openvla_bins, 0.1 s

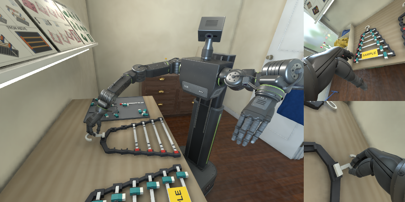R -297 170 729, -5 89 45, -69 29 -66, 6, tips 12 30 105, 19 49 106, 5 49 106, -9 35 48, -18 35 43. L 279 95 420, -4 90 42, 78 -24 57, 81, tips 13 10 103, 18 -89 104, 3 -90 105, -11 -90 102, -24 -88 86. Base. Camera 523, 4 -91 -42

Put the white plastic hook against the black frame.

128 128 128 128 128 128 0 128 128 128 128 128 128 128 128 128 128 128 128 128 128 128 128 128 128 128 128 128 255 128 128 128 128 128 128 128 128 128 128 128 128 128 128 128 128 128 128
